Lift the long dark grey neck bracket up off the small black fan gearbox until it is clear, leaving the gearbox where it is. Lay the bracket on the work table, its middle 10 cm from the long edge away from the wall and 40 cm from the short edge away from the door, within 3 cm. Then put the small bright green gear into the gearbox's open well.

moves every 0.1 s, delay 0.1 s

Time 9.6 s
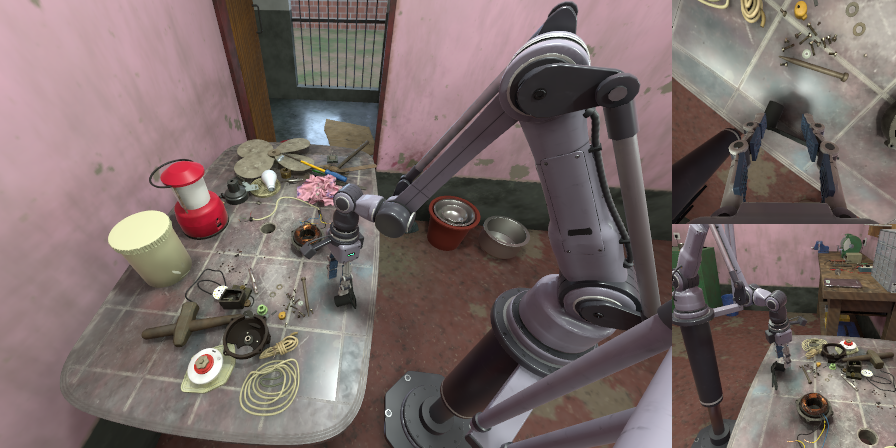C545 R501648345494599485458511590048

R498501490510517486500
R499501491509514488500
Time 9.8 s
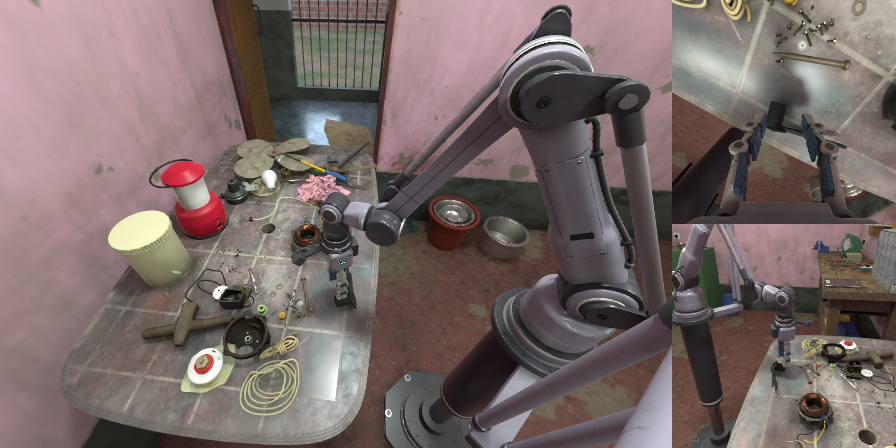C545 R500648342507600495474506596048

R500501494506510491500
R500501496504506494500
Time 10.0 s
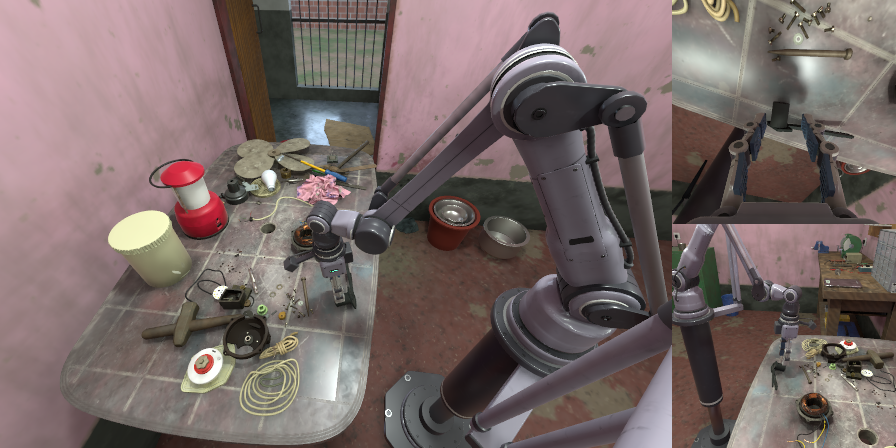C545 R500648341513599500482503598048

R500500497502503497500
hold
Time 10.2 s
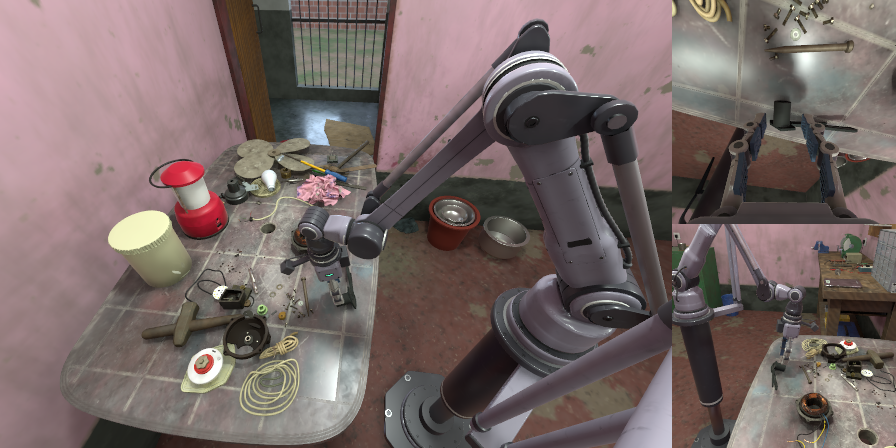C545 R500649340518598502487500599048

hold
hold
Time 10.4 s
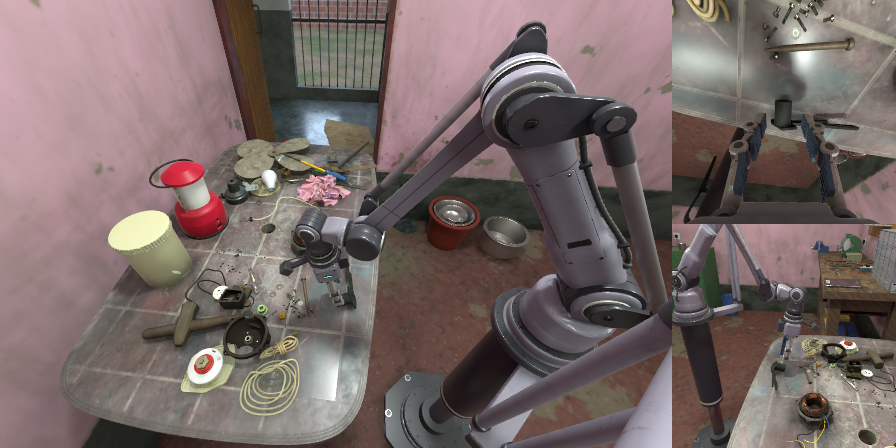C545 R500648340519598503488500599048

hold
R502507500500501500494
R504514500500502500500
R505516501500502500500
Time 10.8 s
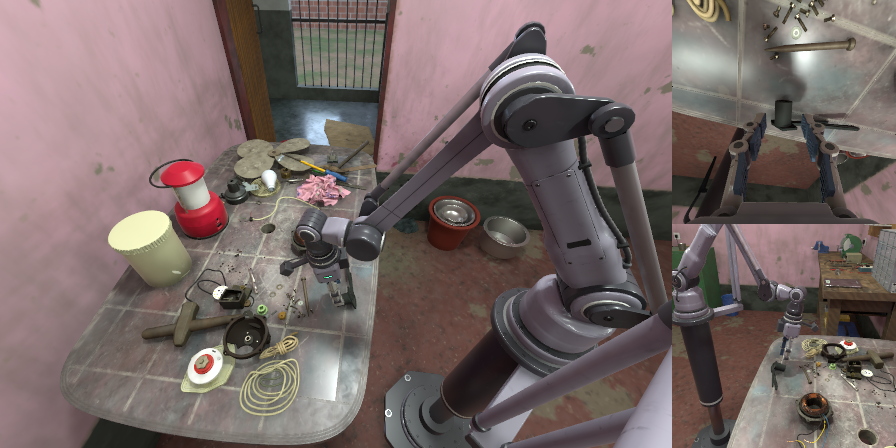C545 R500650340519598502489500599046

R505515501
R504514501500501500500
